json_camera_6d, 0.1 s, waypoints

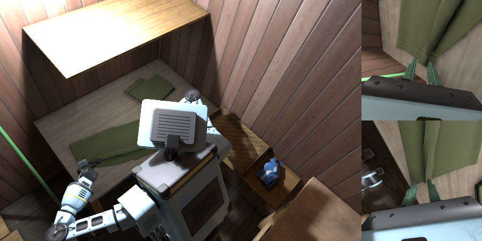R -150 155 1583, -31 28 91, -50 -86 10, 28. L -570 261 1456, -48 -9 87, 33 90 27, 28. Base. Camera 1446, 11 -57 -81
{"right": {"position": [-0.150, 0.155, 1.583], "rotation": [-0.810, 0.419, -0.411, -0.497, -0.862, 0.100], "gripper": 0.028}, "left": {"position": [-0.570, 0.261, 1.456], "rotation": [0.817, -0.416, 0.400, 0.327, 0.905, 0.273], "gripper": 0.028}, "base": [0.000, 0.000, 0.000]}

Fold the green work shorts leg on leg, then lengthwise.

{"right": {"position": [-0.140, 0.128, 1.534], "rotation": [-0.810, 0.420, -0.409, -0.549, -0.790, 0.275], "gripper": 0.028}, "left": {"position": [-0.549, 0.251, 1.405], "rotation": [0.817, -0.416, 0.400, 0.327, 0.905, 0.273], "gripper": 0.028}, "base": [0.000, 0.000, 0.000]}
